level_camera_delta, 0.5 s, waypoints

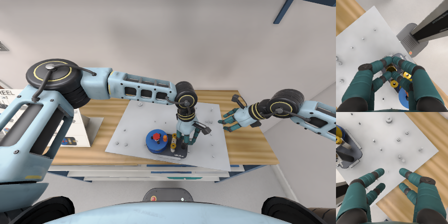R 270 436 289, -30 90 31, 73 1 68, 30, tips 19 -23 131, 19 23 131, -19 23 131, -19 -23 131. L 89 446 207, 18 97 -19, -71 0 -70, 0, tips 18 7 130, 19 -6 130, -19 -8 129, -19 5 129. Base. Head 0 52. Camera 581, 0 78 62, 100 0 0

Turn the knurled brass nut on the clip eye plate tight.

R501500501500500500501t500500500i500500500m500500500r500500500 L505494514500388499500t500498499i500503498m500501500r500497499 B500500500
